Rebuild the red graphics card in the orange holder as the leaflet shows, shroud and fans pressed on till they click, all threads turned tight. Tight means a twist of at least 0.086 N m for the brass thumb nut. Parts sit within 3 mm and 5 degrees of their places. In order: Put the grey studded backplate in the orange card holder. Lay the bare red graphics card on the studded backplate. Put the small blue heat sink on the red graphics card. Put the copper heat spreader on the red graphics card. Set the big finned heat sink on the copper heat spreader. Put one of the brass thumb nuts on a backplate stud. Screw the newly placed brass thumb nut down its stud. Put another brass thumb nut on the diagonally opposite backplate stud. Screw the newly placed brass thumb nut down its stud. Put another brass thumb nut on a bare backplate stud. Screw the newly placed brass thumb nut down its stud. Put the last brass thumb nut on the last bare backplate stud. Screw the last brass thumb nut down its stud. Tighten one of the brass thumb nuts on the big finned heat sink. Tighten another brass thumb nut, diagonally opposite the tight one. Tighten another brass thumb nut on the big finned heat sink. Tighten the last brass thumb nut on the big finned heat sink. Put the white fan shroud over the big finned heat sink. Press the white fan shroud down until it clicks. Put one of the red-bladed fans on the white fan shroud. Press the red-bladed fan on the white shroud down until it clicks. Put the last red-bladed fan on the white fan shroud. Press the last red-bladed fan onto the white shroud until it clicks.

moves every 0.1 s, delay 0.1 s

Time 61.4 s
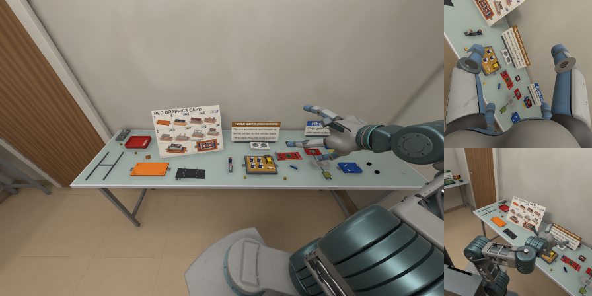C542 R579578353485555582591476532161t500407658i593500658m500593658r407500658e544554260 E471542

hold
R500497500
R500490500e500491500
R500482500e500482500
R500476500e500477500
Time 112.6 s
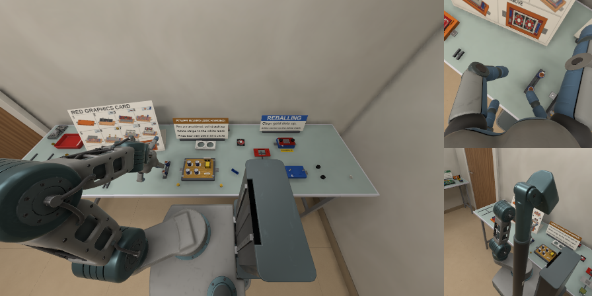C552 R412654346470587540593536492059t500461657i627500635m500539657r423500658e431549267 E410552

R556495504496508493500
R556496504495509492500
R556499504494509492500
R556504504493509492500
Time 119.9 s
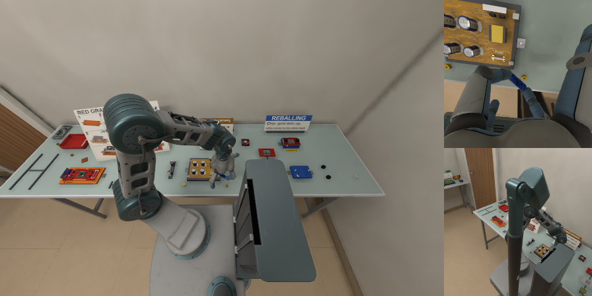C552 R499666337500600500580500440039t500469659i629500633m500528658r423500658e453554306 E410552

B546500500
B551500500
B555500500
B559500499
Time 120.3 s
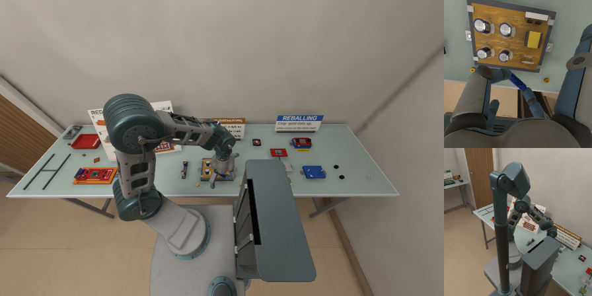C552 R499666337500600500580500440039t500469659i629500633m500528658r423500658e453554306 E410552

B563500499
B566500500
B568500500
B570500500
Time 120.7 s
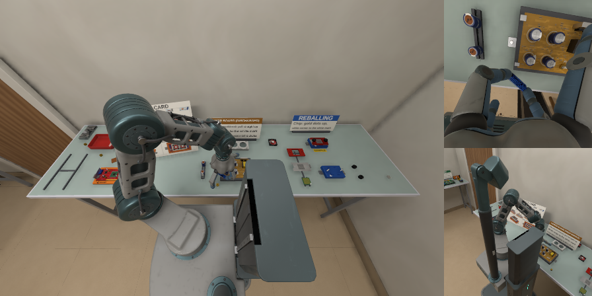C552 R499666337500600500580500440039t500469659i629500633m500528658r423500658e453554306 E410552

B572500500
B573500500
B573500500
B572500499
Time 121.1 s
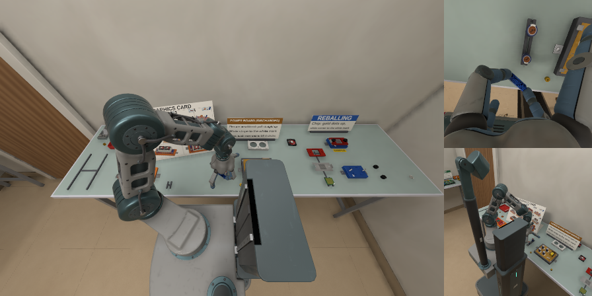C552 R499666337500600500580500440039t500469659i629500633m500528658r423500658e453554306 E410552

B572500499
B570500499
B568500500
B565500500
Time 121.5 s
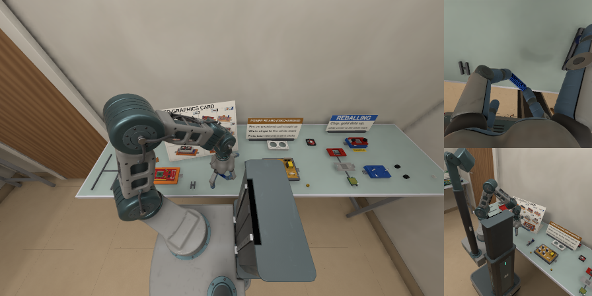C552 R499666337500600500580500440039t500469659i629500633m500528658r423500658e454554306 E410552

B562500500
B559500500
B555500500
B550500500
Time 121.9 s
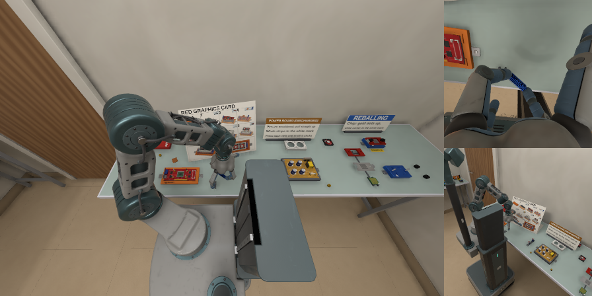C552 R499666337500600500580500440039t500469659i629500633m500528658r423500658e453554306 E410552

B545500500
B539500500
B533500500
B527500500
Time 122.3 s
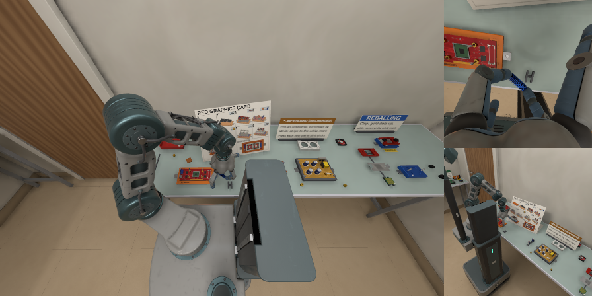C552 R499666337500600500580500440039t500469659i629500633m500528658r423500658e454554306 E410552

B522500500
B515500500
B509500500
hold
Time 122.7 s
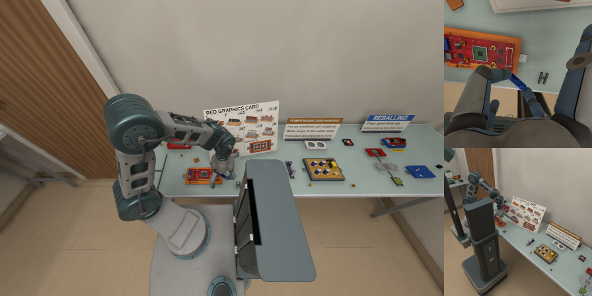C552 R499666337500600500580500440039t500469659i629500633m500528658r423500658e454554306 E410552

hold
hold
hold
hold
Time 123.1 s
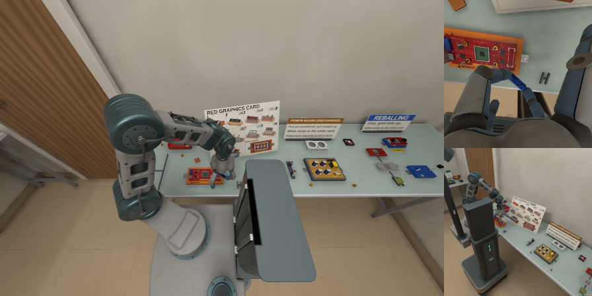C552 R499666337500600500580500440039t500469659i629500633m500528658r423500658e453554306 E410552

R498501503500508500500
R496502506500518500500
R493504510500530500500
R492506513500540500500
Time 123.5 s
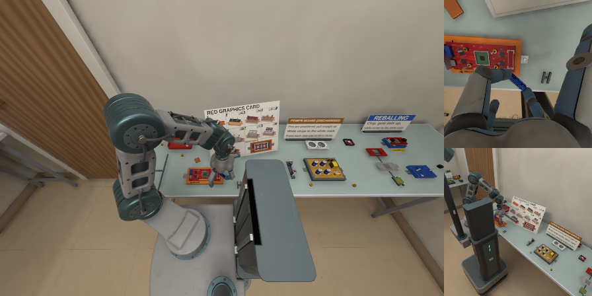C552 R498666338500600500572500431039t500469659i629500633m500528658r423500658e453554307 E410552

R491506515500544500500
R491505515500543500500
R492504511501534500500
R495503507501523500500
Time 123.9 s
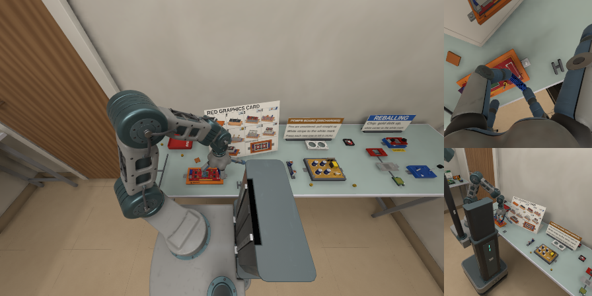C552 R495668344500600499521499402039t500469659i629500633m500528658r423500658e454554311 E410552

R498501504500511500500
hold
hold
hold
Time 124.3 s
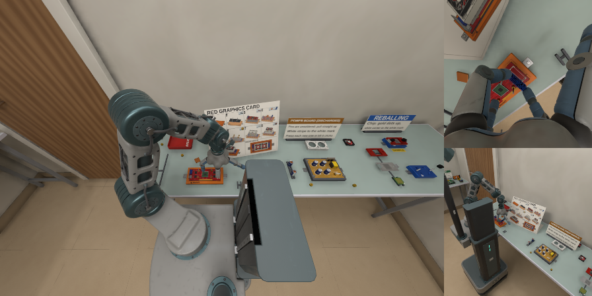C552 R493669346500600499500499400039t500469659i629500633m500528658r423500658e454554312 E410552

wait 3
Rt500504498m500498499r497500501
Rt500506496m500497498r487500496
Rt500508495m500495498r487500496
Rt500508495m500491497r487500496
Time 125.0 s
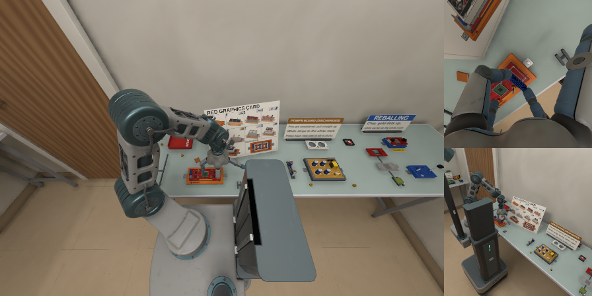C552 R493669346500600500500500400040t500470658i629500633m500530658r419500658e454554312 E410552

Rt500508497m500488496r487500495
Rt500506499r487500495
Rt500505501r487500494
Rt500505502r490500495
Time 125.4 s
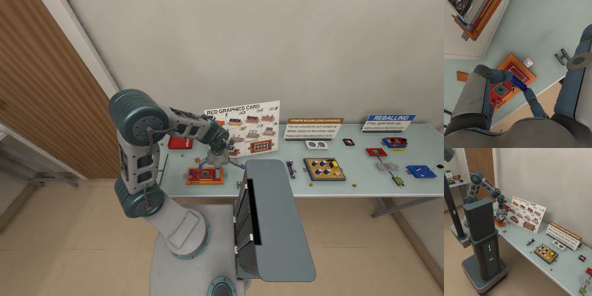C552 R493669346500600500500500400039t500472656i629500633m500531659r403500652e454554312 E410552

Rt500505502m500487495r492500496
hold
hold
hold
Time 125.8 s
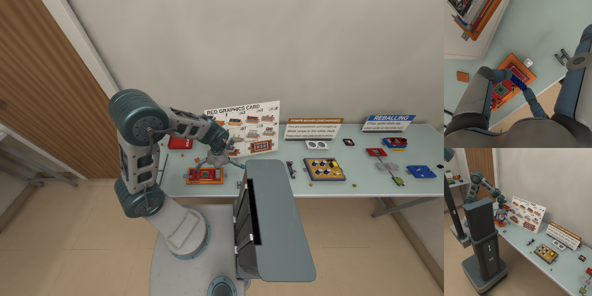C552 R493669346500600500500500400040t500470661i629500633m500529658r393500647e454554312 E410552

hold
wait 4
R500505499500499500500
R499511499501498500500
R499515499501498500500
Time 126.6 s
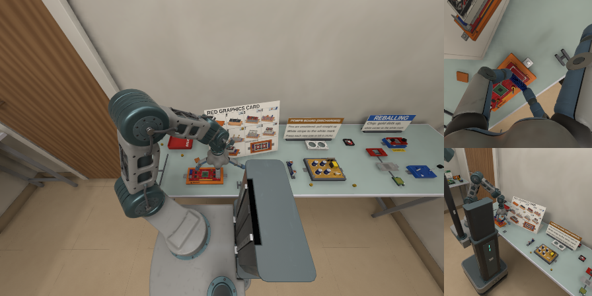C552 R494670346500600500501500400040t500470661i629500633m500528658r392500647e454555312 E410552

R500516500
R500513500
R500510500
R500507500
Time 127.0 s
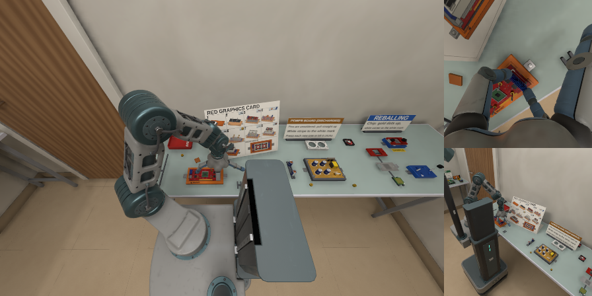C552 R493676346500600500503500400040t500470661i629500633m500528658r392500647e457556315 E410552

R500506500
hold
hold
hold
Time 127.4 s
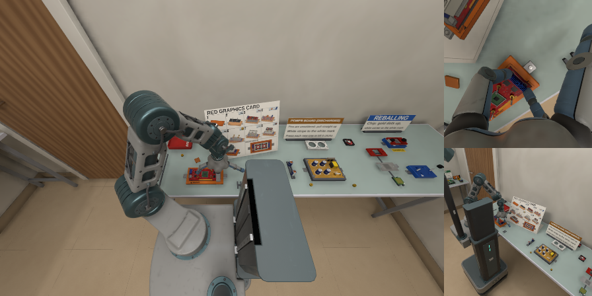C552 R493678346500600500503500400039t500470661i629500633m500528658r392500647e458557316 E410552

Rt500501498m500499500r498500499
Rt500499500m500499500r501500500
Rt500498500m500502500r501500500
R500501500t500496500m500504499r501500500
Rt500489498i499500501m500510499r494500498
Rt500488497i497500503m500511499r489500496
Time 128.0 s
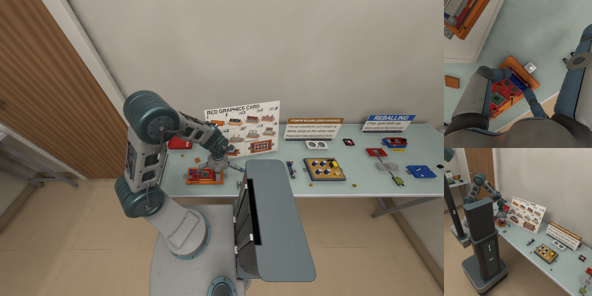C552 R493678346500600501503501400044t500468661i629500633m500531658r393500647e459557316 E410552

Rt500493497i496500504m500505500r488500495
Rt500501499r490500494
Rt500504500i498500502
Ri498500502r496500497
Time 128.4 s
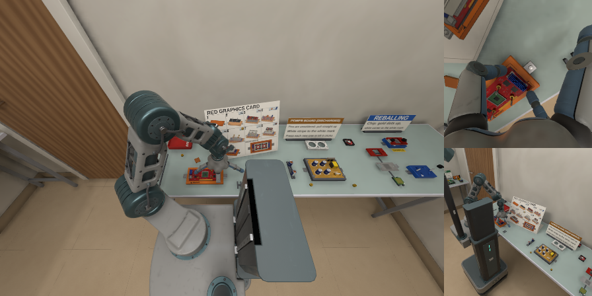C552 R493679346500600501503501400062t500458657i626500636m500539657r381500642e459557316 E410552

R500497500r497500498
R500492500
R500489500
R500488500
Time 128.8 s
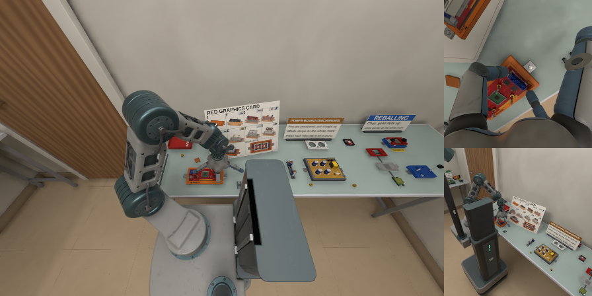C552 R493677346500600500503500400058t500461658i624500638m500538657r376500638e458557315 E410552

R500491500
hold
R500499500
hold
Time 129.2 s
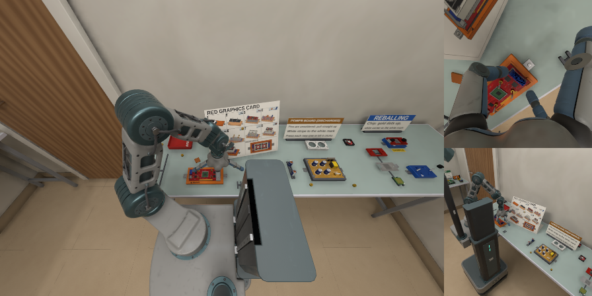C552 R493673346500600501503501400058t500461658i624500638m500538657r376500638e456555313 E410552

hold
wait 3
R500494500
R500487500
R500484500
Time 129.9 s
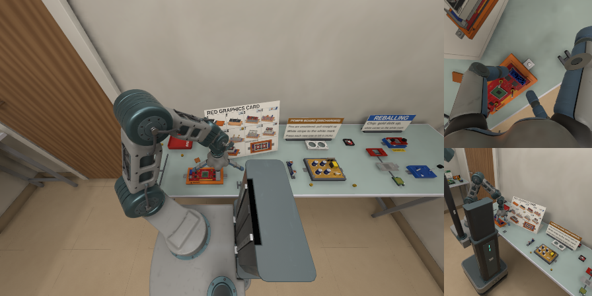C552 R493672346500600500503500400058t500461658i624500638m500538657r376500638e455555313 E410552

R500486500
R500492500
hold
hold
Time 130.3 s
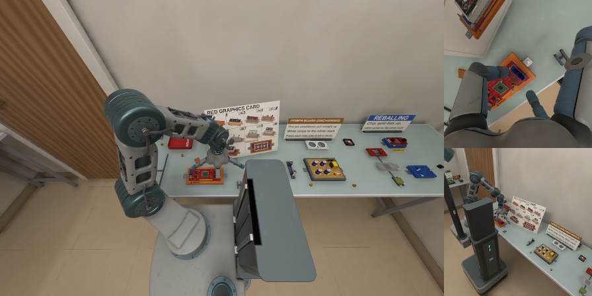C552 R493667346500600501503501400058t500461658i624500638m500538657r376500638e453554311 E410552

hold
Rt500493502m500508502
Rt500475505m500526505
Rt500459503m500543503
Rt500459498m500546498
Rt500469495m500533495
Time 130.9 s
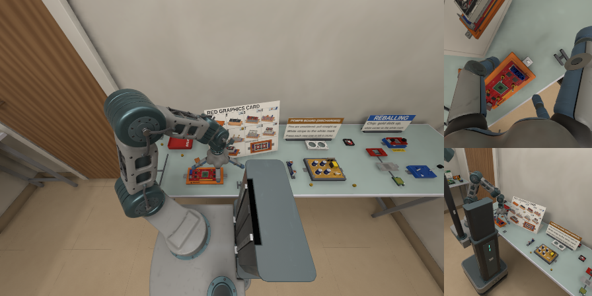C552 R493667346500600501503501400120t500429663i624500638m500568662r376500638e453554311 E410552

hold
Rt500493498
hold
Rt500500498m500502498
Rt500510503m500492503
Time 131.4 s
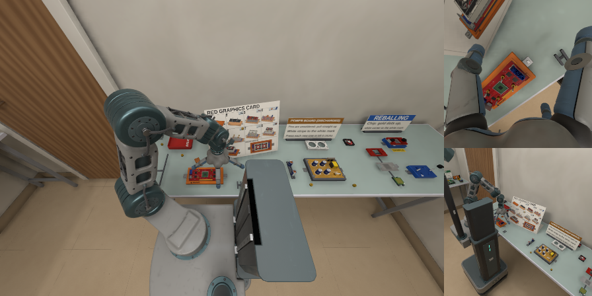C552 R493667346500600500503500400161t500407658i624500638m500593658r376500638e453554311 E410552

Rt500524506m500486504
Rt500524505m500486504
Rt500520503m500486504
Rt500514500m500486503
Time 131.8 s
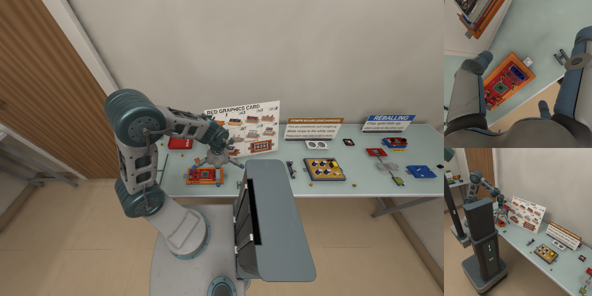C552 R493667346500600500503500400136t500427663i624500638m500582661r376500638e453554311 E410552

Rt500513499m500486502
Rt500510498
Rt500510498m500493500
Rt500509497m500494500
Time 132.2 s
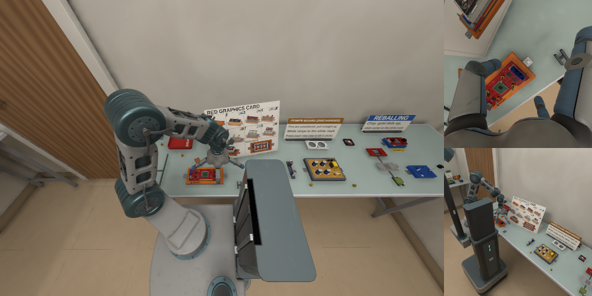C552 R493667346500600500503500400104t500444662i624500638m500567663r376500638e453554311 E410552

Rt500509497m500494500
Rt500507497m500494499
Rm500495499
Rm500495499
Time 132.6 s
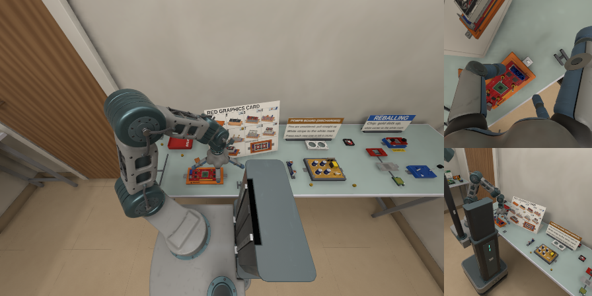C552 R493667346500600501503501400087t500455658i624500638m500560663r376500638e453554311 E410552

R495499500t500505487m500513495
R486496500502500501500t500510471m500510495
R472493499505500501500t500509473m500505496
R458490498508500501500t500502488m500495498
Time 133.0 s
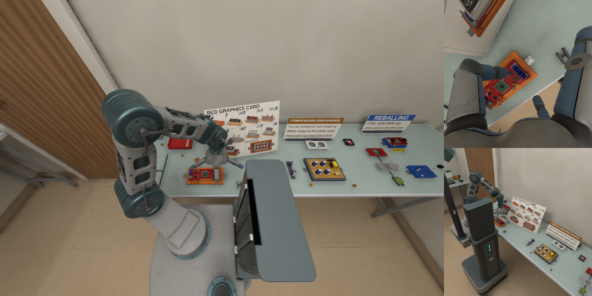C552 R491667346499600501502501400084t500463645i624500638m500565659r376500638e451553309 E410552

R448488498510499502500t500502495m500490499
R444487499510499502500m500489500
R444487502511494502500m500488500e470496458
R445489506513485501500m500488500e478498458
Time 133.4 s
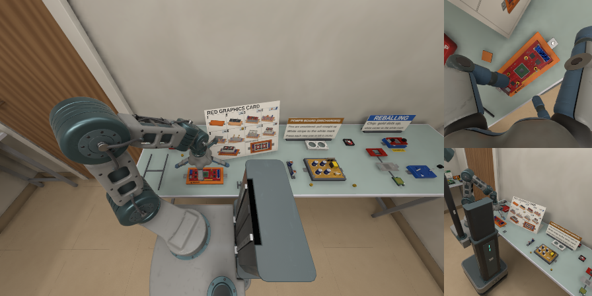C552 R471662346498599514503515401071t500468629i624500638m500558657r376500638e437549296 E410552

R451491511515473498500m500488493e489500466
R461495519517462494500m500488483e497501480
R473500526516455489500m500487474e505502498
R484506529513452485500m500489479
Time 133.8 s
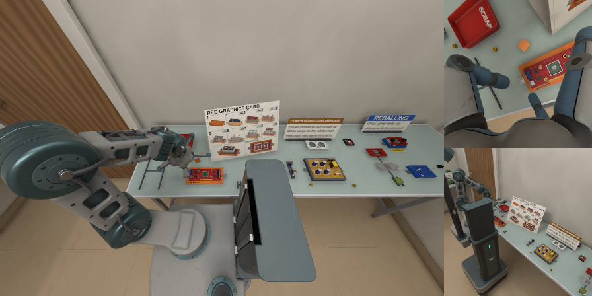C552 R450658351492594533538533414056t500468628i624500638m500543651r376500638e431549282 E410552

R498515532504458485500t500503498i498500502m500496502r501500501
R515526533491470487500t500500499i501500500m500501500r500500499
R527533530481483490500t500502498i499500500m500498497r501500500
R532534525477493492500t500505496i497500502m500490488r504500503
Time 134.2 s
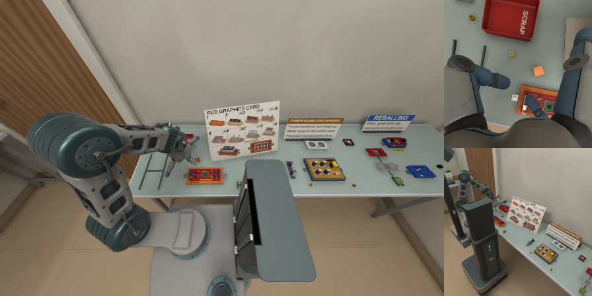C552 R449664364491594532584524452046t500470628i623500639m500534639r377500639e437553295 E410552

R529529519479499493500t500509493i493500506m500484486r505500505
R521521513485501495500t500498500i502500499m500501494r498500499
R512512507492501497500t500496501m500505499
R505504502497500498500
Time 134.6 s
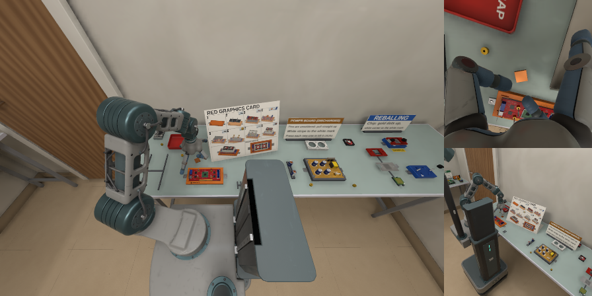C552 R460677371498600503589503454032t500473627i620500642m500524626r379500641e443562320 E410552

hold
hold
Rm500501500
hold
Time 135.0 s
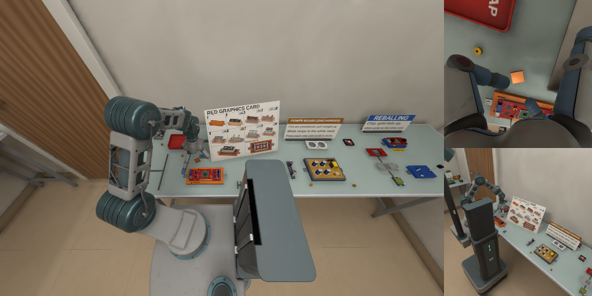C552 R462678372500600500589500454043t500469628i624500638m500531628r376500638e443563322 E410552

hold
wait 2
R500504500500505500500
R500509500500511500500
R499515500500518500500
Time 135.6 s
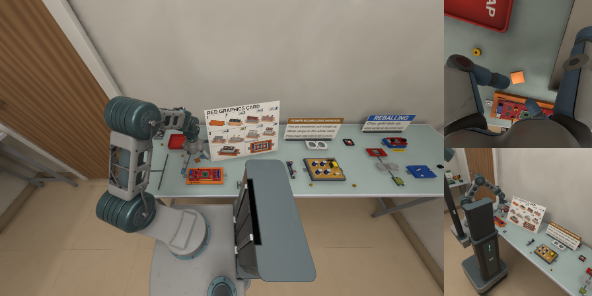C552 R462679372500600500586500450044t500469628i624500638m500531628r376500638e443564323 E410552

R499519500500522500500
R499521500500519500500
R500519500500513500500
R500515500
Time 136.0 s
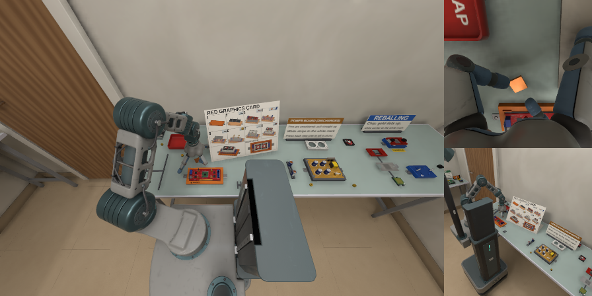C552 R461687372500600499570499428044t500469628i624500638m500531628r376500638e445567327 E410552

R500510500501502500500
R500508500
R500509500499500501500
R499509499i498500502
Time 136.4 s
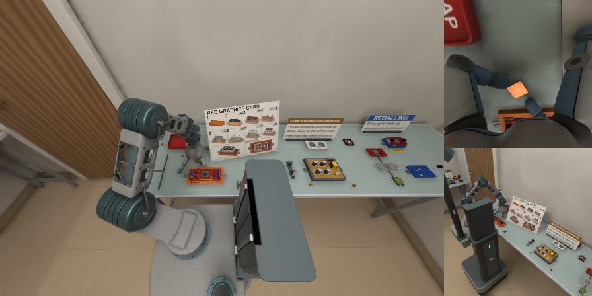C552 R462690372501600501567500426044t500469628i627500636m500531628r374500636e445569329 E410552

Rr503500503
Ri496500504
Ri495500505r504500504
hold
Rt500505500i496500504m500495500r503500503
Ri497500503
Rt500505500m500495500
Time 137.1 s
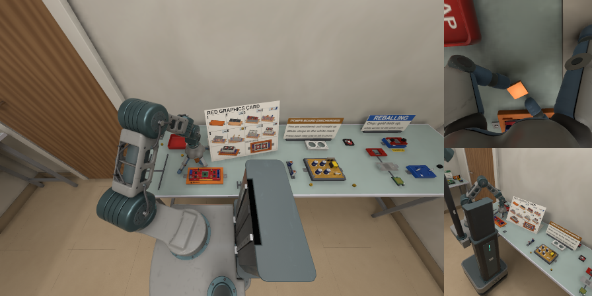C552 R462690372501600501567500426040t500471628i627500635m500529628r373500635e445569329 E410552

Rt500506500m500495500
Rt500505500m500495500
Rt500506500m500495500
Rt500506500m500495500
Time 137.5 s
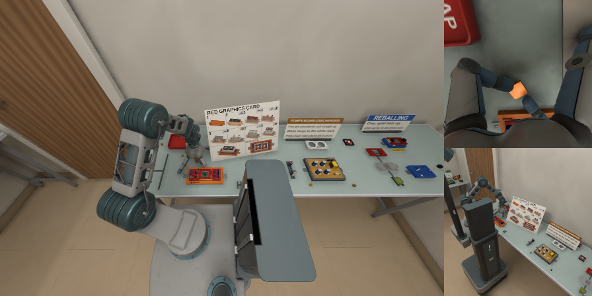C552 R462690372500600501567500426027t500478628i628500634m500523628r373500635e445569329 E410552

Rt500505500m500495500
Rt500500499m500499499
Rt500500497i494500506m500498497r505500505
Ri493500507r507500507
